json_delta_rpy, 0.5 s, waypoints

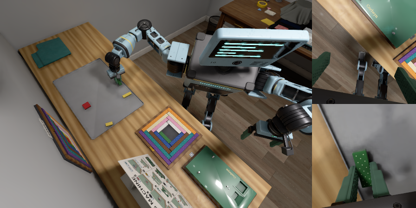R 147 -635 36, 0 0 -100, 77 -64 0, 21. L 478 182 295, 0 0 -100, 0 -100 0, 110. Base. Camera 825 -191 948, -52 -12 -85, -26 96 3

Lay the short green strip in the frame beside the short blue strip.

{"right": {"position": {"x": 51.8, "y": 60.0, "z": 32.3}, "rotation": {"roll": -0.2, "pitch": -0.1, "yaw": -11.7}, "grip": 0.12}, "left": {"position": {"x": 0.0, "y": 0.2, "z": 0.0}}, "base": {"forward": 0.1, "left": 0.1, "turn_left": 0.0}}
